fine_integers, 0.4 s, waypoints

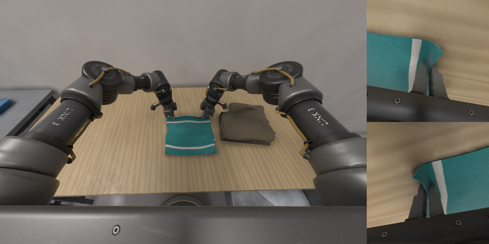R 635 -126 818, -2 20 -98, -100 -3 2, 7. L 632 65 818, 0 -21 -98, 100 3 -1, 6. Base. Head 0 52. Camera 126 0 1421, 62 0 -79, 0 -100 0
63494,-12591,81788,-21514,20901,2403,660,63157,6541,81785,20809,21511,-2283,640,0,0,0,17,9069

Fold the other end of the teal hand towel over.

62368,-12650,84251,-21167,20137,1193,763,61841,6392,84235,20421,20866,-1073,749,0,0,13,8,9068
